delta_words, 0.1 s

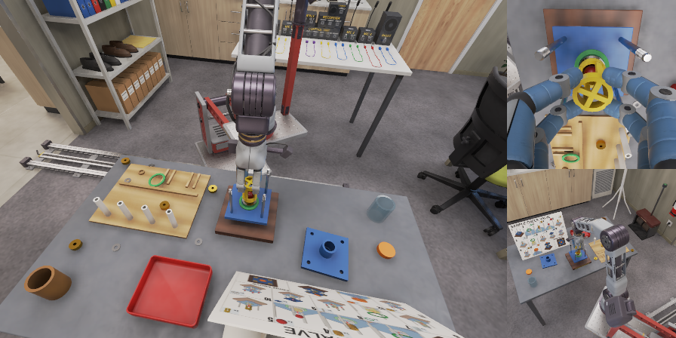R 9 465 384, 0 100 1, -13 1 -99, 18, tips 19 -16 146, 18 19 146, -18 19 146, -18 -17 146. Base. Camera 1422, 3 73 68, 100 -4 0

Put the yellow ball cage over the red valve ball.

R down 6 close 15t500511496i501485494m501484494r501514495 B500500500
